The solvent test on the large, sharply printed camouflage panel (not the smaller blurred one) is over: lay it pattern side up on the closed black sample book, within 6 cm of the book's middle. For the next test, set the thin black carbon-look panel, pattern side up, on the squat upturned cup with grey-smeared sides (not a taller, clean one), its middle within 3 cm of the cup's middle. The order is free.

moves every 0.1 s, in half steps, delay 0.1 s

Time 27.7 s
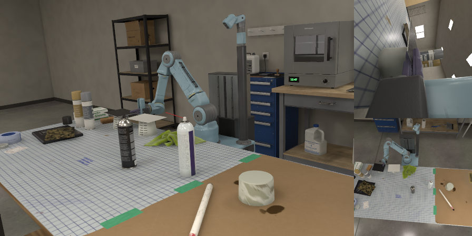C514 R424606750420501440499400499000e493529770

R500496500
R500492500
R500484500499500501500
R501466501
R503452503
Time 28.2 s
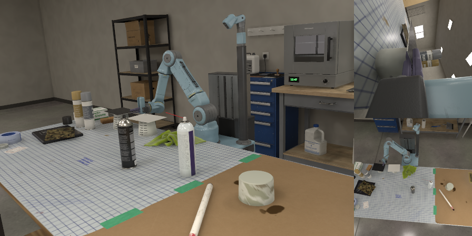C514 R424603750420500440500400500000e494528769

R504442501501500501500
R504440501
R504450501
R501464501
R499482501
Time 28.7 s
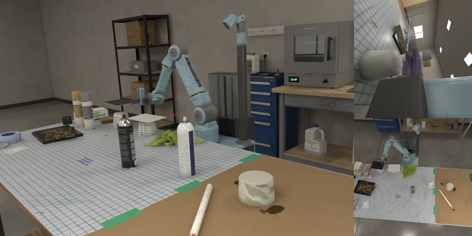C514 R425589751420500440500400500000e503520760

R500494500
hold
hold
R503494479500496500500
R506488452500490500500
R511482423500484500500
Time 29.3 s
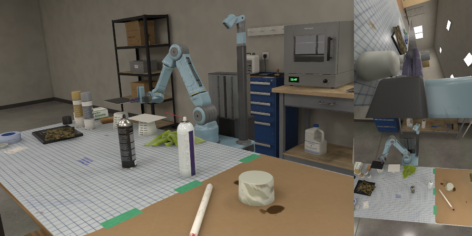C514 R425587749420500439500400500000e505519758

R514480407500480500500
R516476396500476500500
R518476394500476500500
R519476393500476500500
R522476393500476500500
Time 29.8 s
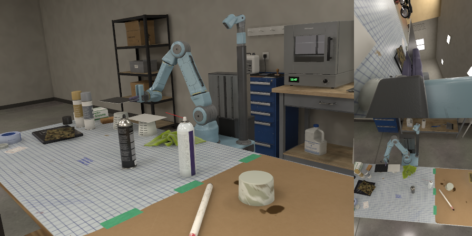C514 R429581724433500426500400500000e508515747

R526476394500476500500
R528476395500478500500
R531478395500478500500
R533478395500478500500
R536478398500480500500
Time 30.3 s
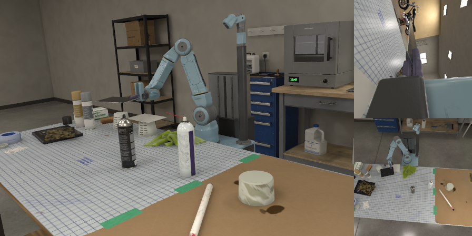C514 R436574692453500412500400500000e513511734

R541478399499480501500
R544480402499480501500
R546482402500480500500
R551484403500482500500
R554484406499482501500
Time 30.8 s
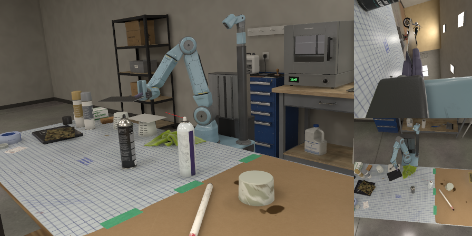C514 R446569667469500405500400500000e517510727

R557484408499482501500
R560484408499484501500
R562488411499484501500
R565488413500484500500
R567488415500486500500
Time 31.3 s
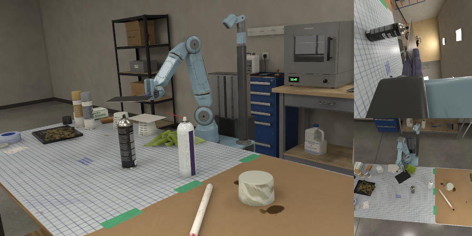C514 R464565639486499401500400501000e521509721

R573490415499486501500e492500490
R573492417499486501500
R571490422500486500500
R579490423500486500500
R579490426499486499500
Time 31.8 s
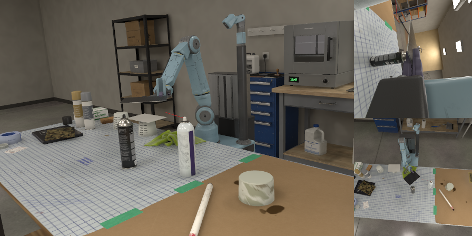C514 R481563618498499400501400501000e520509718

R582490428500486500500
R583490430500486500500
R585490434500486500500
R585490434500486500500
R586488435499486501500
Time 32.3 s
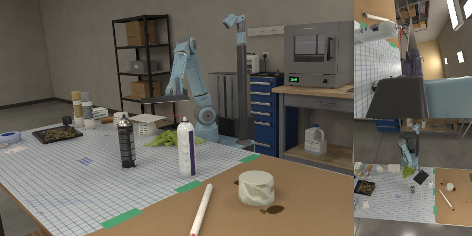C514 R504560598512500401500400500000e515511711

R589488435499486501500
R586490435500488500500
R586492435500488500500
R585496434500488500500e480526436
R583500433499488501500
